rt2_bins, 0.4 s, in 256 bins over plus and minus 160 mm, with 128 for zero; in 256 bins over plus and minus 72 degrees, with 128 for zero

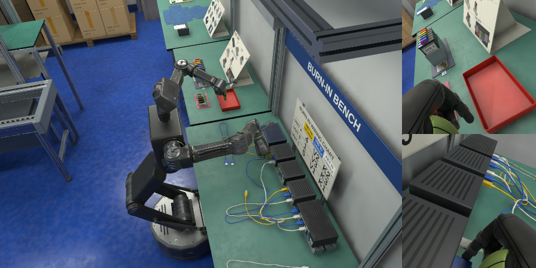R 579 -111 80, 33 -1 -94, -3 -100 0, 7, tips 14 30 125, 16 59 126, 7 45 63, -10 43 56, -22 42 51. L 429 402 171, 17 1 -99, 0 -100 -1, 11, tips 15 -28 125, 15 -66 125, 6 -43 74, -10 -40 66, -21 -39 60. Base. Camera 84 -1245 1498, 7 71 -70, 98 -17 -8

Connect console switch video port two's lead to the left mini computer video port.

0 126 127 129 128 131 133 206 126 113 130 126 146 130 128 126 130 128 126 130 128 126 131 129 128 128 128 128 128 225 128 128 128 128 128 128 128 128 128 128 128 128 128 128 128 128 128 128
